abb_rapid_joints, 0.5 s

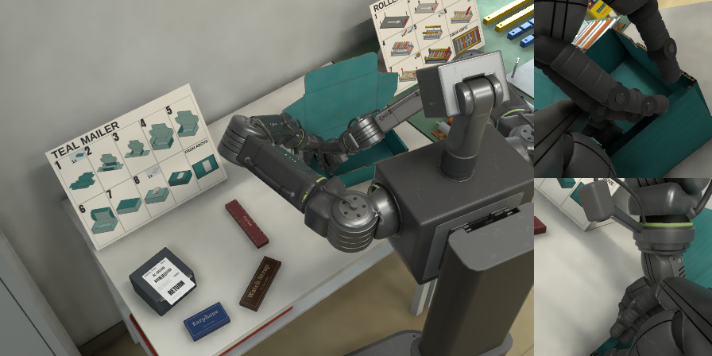R joints 84 19 -108 110 41 -59 90, 449 66 94, -9 13 -99, 93 37 -4, 13, tips 11 26 105, 17 50 105, 3 54 108, -11 50 102, -23 52 92. L joints 95 25 -133 82 -26 29 100, 515 66 47, 0 -1 -100, -1 100 -1, 26, tips 12 -20 104, 18 -58 106, 4 -59 105, -11 -59 102, -23 -61 92. Torso joints 790. Base. Camera -549 598 1391, 61 -22 -76, -39 -92 -5
T_ROB_R: MoveAbsJ [83.9,18.8,-107.9,109.7,41.2,-59.1,90.2], vmax, fine, tool0;
T_ROB_R: g_MoveTo 13.1;
T_ROB_R: Set_thumb [11.3,26.3,105.1];
T_ROB_R: Set_index [17.2,50.1,105.4];
T_ROB_R: Set_middle [3.2,53.9,108.0];
T_ROB_R: Set_ring [-10.6,50.4,102.5];
T_ROB_R: Set_little [-23.4,51.9,91.6];
T_ROB_L: MoveAbsJ [94.9,25.1,-133.4,81.9,-26.1,29.3,100.1], vmax, fine, tool0;
T_ROB_L: g_MoveTo 26.3;
T_ROB_L: Set_thumb [12.4,-20.0,104.4];
T_ROB_L: Set_index [17.8,-58.5,105.5];
T_ROB_L: Set_middle [3.6,-59.2,105.4];
T_ROB_L: Set_ring [-10.6,-58.9,102.1];
T_ROB_L: Set_little [-23.2,-60.7,91.8];
Set_torso [790.3];
Set_base [0.0,0.0,0.0];

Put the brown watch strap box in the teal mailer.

T_ROB_R: MoveAbsJ [88.4,24.3,-107.1,115.5,45.4,-59.4,88.5], vmax, fine, tool0;
T_ROB_R: g_MoveTo 9.5;
T_ROB_R: Set_thumb [12.6,28.4,104.5];
T_ROB_R: Set_index [17.2,50.3,105.4];
T_ROB_R: Set_middle [3.7,50.7,105.4];
T_ROB_R: Set_ring [-10.6,50.3,102.5];
T_ROB_L: MoveAbsJ [105.1,27.8,-134.7,89.5,-24.8,29.7,106.1], vmax, fine, tool0;
T_ROB_L: g_MoveTo 25.8;
T_ROB_L: Set_thumb [12.4,-19.7,104.2];
T_ROB_L: Set_index [17.9,-58.6,105.5];
T_ROB_L: Set_middle [3.7,-59.3,105.3];
T_ROB_L: Set_ring [-10.5,-59.6,102.1];
T_ROB_L: Set_little [-23.5,-60.1,91.8];
Set_base [0.1,0.0,0.0];
